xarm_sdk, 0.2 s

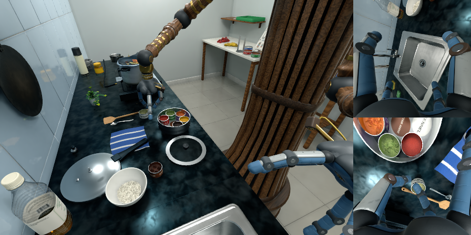R 555 -453 93, 1 0 -100, 84 -54 1, 13, tips 0 -17 178, 146 0 158, 0 16 178, -145 0 158. L 662 315 259, 67 -40 -63, -66 -70 -26, 195, tips 0 110 179, 110 0 179, 0 -110 179, -110 0 179. Base. Camera 944 324 619, -48 -65 -59, -79 61 -4
right.set_servo_cartesian([554.9, -452.9, 92.6, 179.7, -0.1, 57.3])
right.set_gripper_position(58)
right.move_thumb(0.0, -16.6, 178.4)
right.move_index(145.7, 0.0, 157.9)
right.move_middle(-0.3, 16.4, 178.3)
right.move_ring(-145.4, 0.0, 157.7)
left.set_servo_cartesian([661.6, 314.7, 259.0, -157.4, -47.0, -60.5])
left.set_gripper_position(850)
left.move_thumb(0.0, 109.8, 178.8)
left.move_index(109.9, 0.0, 178.8)
left.move_middle(0.0, -109.9, 178.8)
left.move_ring(-109.9, 0.0, 178.8)
base.move(0.0, 0.0, 0.0)

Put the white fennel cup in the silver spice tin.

right.set_servo_cartesian([566.0, -485.5, 92.3, 179.8, -0.1, 60.3])
right.set_gripper_position(59)
right.move_thumb(0.0, -17.2, 178.6)
right.move_index(145.5, 0.0, 158.1)
right.move_middle(-0.3, 16.5, 178.3)
right.move_ring(-145.3, 0.0, 157.9)
left.set_servo_cartesian([661.3, 315.0, 259.1, -157.4, -47.1, -60.5])
base.move(0.0, -0.1, 0.0)
